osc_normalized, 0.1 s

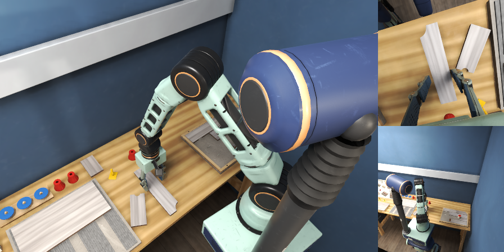R 397 177 39, 0 0 -100, -12 99 0, 64. Base. Camera -151 418 975, 56 -41 -72, -56 -83 4

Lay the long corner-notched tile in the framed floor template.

[0.000, 0.001, -0.023, 0.000, 0.000, 0.000, 0.07, 0.000, 0.000, 0.000]
